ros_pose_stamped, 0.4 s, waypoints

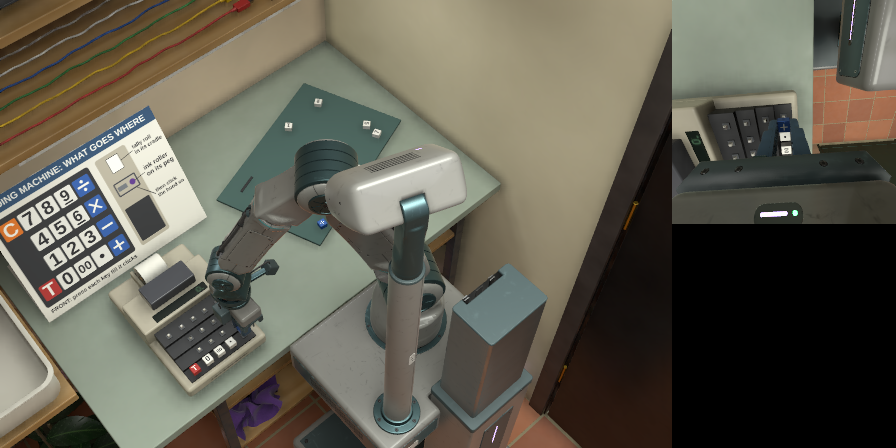R 269 261 86, 0 0 -100, -100 -1 0, 17. Base. Camera -530 623 1674, 45 -35 -82, -65 -76 -3
pose: {position: {x: 0.2687, y: 0.2613, z: 0.0863}, orientation: {x: 0.710, y: -0.704, z: -0.001, w: 0.000}}
gripper: {position: 0.0169}
base: {forward: 0.0000, left: 0.0000, turn_left: 0.000}

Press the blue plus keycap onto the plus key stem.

pose: {position: {x: 0.2699, y: 0.2615, z: 0.0660}, orientation: {x: 0.710, y: -0.705, z: -0.001, w: -0.001}}
gripper: {position: 0.0082}
